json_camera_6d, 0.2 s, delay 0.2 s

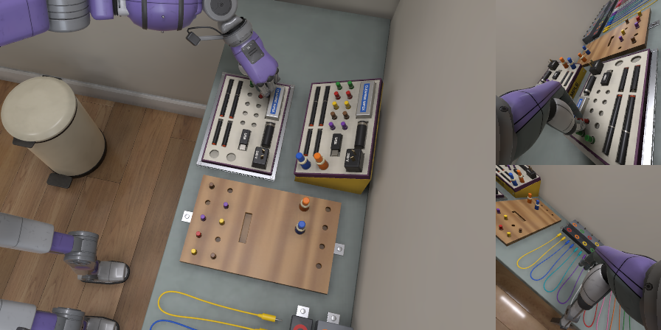R -203 349 709, -9 37 93, 99 10 5, 96, tips 15 -12 123, 21 106 124, 4 106 125, -13 107 122. L 33 -171 1027, 21 36 91, -60 -69 41, 0, tips 15 -37 125, 16 -57 126, 7 -44 67, -10 -41 60. Base. Camera 914, -2 -37 -93
{"right": {"position": [-0.203, 0.349, 0.709], "rotation": [0.069, -0.924, 0.375, 0.994, 0.097, 0.055], "gripper": 0.096, "thumb": [0.015, -0.012, 0.123], "index": [0.021, 0.106, 0.124], "middle": [0.004, 0.106, 0.125], "ring": [-0.013, 0.107, 0.122]}, "left": {"position": [0.033, -0.171, 1.027], "rotation": [-0.775, 0.628, -0.070, -0.597, -0.691, 0.406], "gripper": 0.000, "thumb": [0.015, -0.037, 0.125], "index": [0.016, -0.057, 0.126], "middle": [0.007, -0.044, 0.067], "ring": [-0.010, -0.041, 0.060]}, "base": [0.000, 0.000, 0.000]}

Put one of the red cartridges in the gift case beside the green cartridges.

{"right": {"position": [-0.203, 0.349, 0.709], "rotation": [0.069, -0.924, 0.375, 0.994, 0.097, 0.054], "gripper": 0.096, "thumb": [0.015, -0.012, 0.123], "index": [0.021, 0.106, 0.124], "middle": [0.004, 0.106, 0.125], "ring": [-0.013, 0.107, 0.122]}, "left": {"position": [0.027, -0.165, 1.029], "rotation": [-0.715, 0.678, 0.169, -0.577, -0.709, 0.406], "gripper": 0.000, "thumb": [0.016, -0.042, 0.123], "index": [0.016, -0.052, 0.125], "middle": [0.007, -0.044, 0.067], "ring": [-0.010, -0.041, 0.060]}, "base": [0.000, 0.000, 0.000]}
